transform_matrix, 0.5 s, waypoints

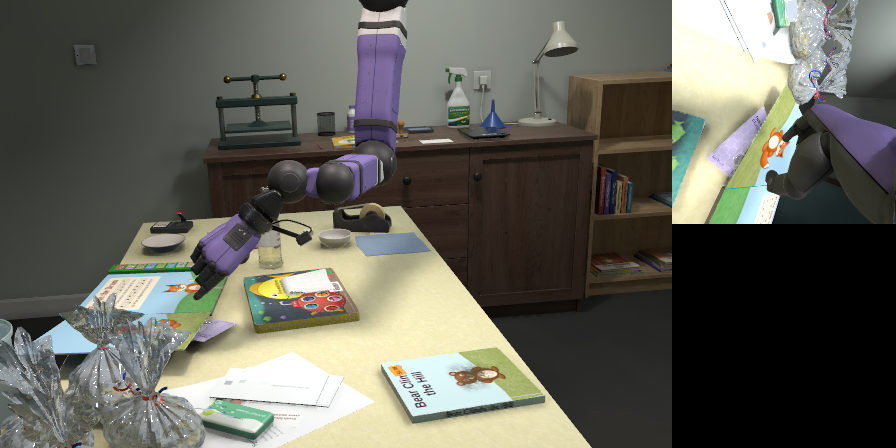R 387 343 96, 50 -45 -73, 52 84 -16, 28, tips 15 15 121, 15 80 123, 6 36 86, -9 32 78, -18 32 70. Base. Camera 270 1517 541, -9 -95 -28, -99 11 -4
matrix: -0.686 0.524 0.505 0.387 0.306 0.837 -0.453 0.343 -0.660 -0.157 -0.735 0.096; gripper: 0.028; thumb: 0.015 0.015 0.121; index: 0.015 0.080 0.123; middle: 0.006 0.036 0.086; ring: -0.009 0.032 0.078; little: -0.018 0.032 0.070
base: 0.000 0.000 0.000

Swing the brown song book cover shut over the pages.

matrix: -0.674 0.242 0.698 0.376 -0.128 0.892 -0.433 0.442 -0.728 -0.381 -0.570 0.082; ring: -0.009 0.032 0.077
